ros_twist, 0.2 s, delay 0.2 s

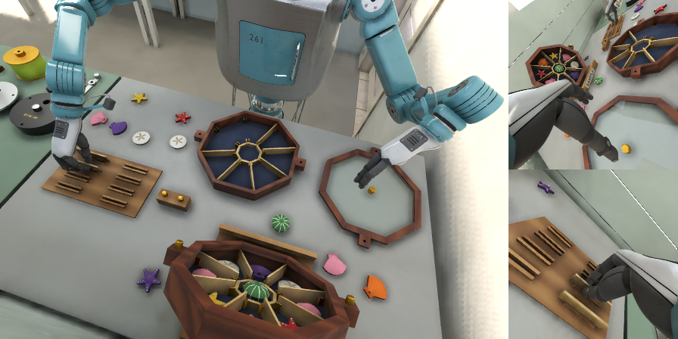R 623 -384 30, 0 0 -100, 100 -3 0, 0, tips 15 39 125, 21 54 126, 4 54 126. L 480 354 132, 0 0 -100, -71 71 0, 96, tips 15 12 123, 21 -106 124, 4 -106 125. Base. Camera 886 115 629, -54 -8 -84, -26 96 7

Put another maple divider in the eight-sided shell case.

right_twist: {linear: {x: -0.002, y: 0.007, z: 0.127}, angular: {x: 0.00, y: 0.00, z: -0.04}}
right_gripper: {position: 0.000}
right_thumb: {thumb_x: 0.000, thumb_y: 0.000, thumb_z: 0.000}
right_index: {index_x: 0.000, index_y: 0.000, index_z: 0.000}
right_middle: {middle_x: 0.000, middle_y: 0.000, middle_z: 0.000}
left_twist: {linear: {x: 0.000, y: 0.000, z: 0.000}, angular: {x: 0.00, y: 0.00, z: 0.00}}
left_gripper: {position: 0.096}
left_thumb: {thumb_x: 0.000, thumb_y: 0.000, thumb_z: 0.000}
left_index: {index_x: 0.000, index_y: 0.000, index_z: 0.000}
left_middle: {middle_x: 0.000, middle_y: 0.000, middle_z: 0.000}
cmd_vel: {linear: {x: 0.000, y: 0.000}, angular: {z: 0.00}}
